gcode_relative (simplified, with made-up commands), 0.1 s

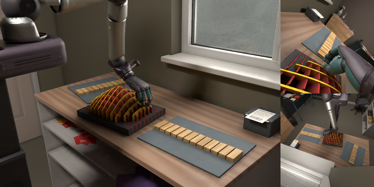R 530 -17 94, 3 -16 -99, 15 -98 16, 5, tips 14 38 123, 24 59 125, 6 59 125, -10 40 65, -21 39 59. Base. Camera -290 -931 632, 61 70 -37, 74 -67 -4

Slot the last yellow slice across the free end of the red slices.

G91 G1 X0.3 Y-0.3 Z5.9 A0.0 B0.0 C0.0 S56.7
M100 (thumb) 0.0 -16.2 -2.0
M100 (index) 0.0 12.0 0.0
M100 (middle) 0.0 12.0 0.0
